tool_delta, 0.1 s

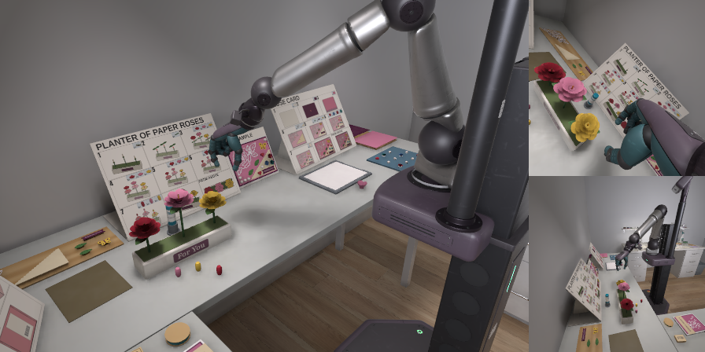R -112 422 937, -3 100 0, -90 -3 44, 27, tips 15 18 124, 15 76 125, 7 43 74, -10 40 66, -21 39 59. Base. Camera 645, -1 44 90, 100 2 0

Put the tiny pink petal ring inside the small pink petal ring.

R437460515500499518501t500500500i500500500m500500500r500500500l500500500 B500500500
